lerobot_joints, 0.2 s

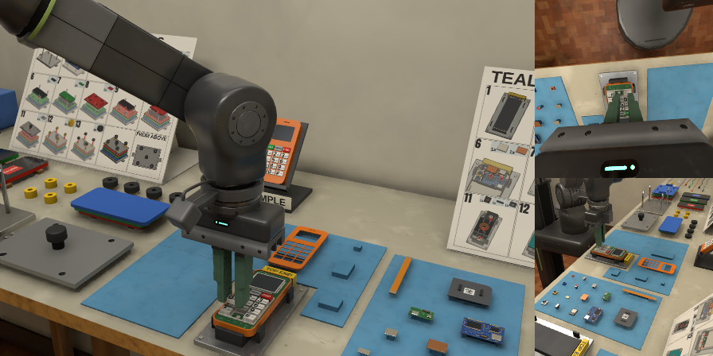R joints 34 22 102 0 56 -32, 345 -272 57, 0 1 -100, 4 100 1, 13. Torso joints 380. Camera -156 -530 454, 84 36 -40, 40 -92 1
{"j1.pos": 34.2, "j2.pos": 22.4, "j3.pos": 101.6, "j4.pos": 0.3, "j5.pos": 56.2, "j6.pos": -32.1, "grip.pos": 12, "t1.pos": 380.0}

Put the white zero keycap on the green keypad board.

{"j1.pos": 35.5, "j2.pos": 22.7, "j3.pos": 101.4, "j4.pos": -0.1, "j5.pos": 55.9, "j6.pos": -33.2, "grip.pos": 8, "t1.pos": 380.0}
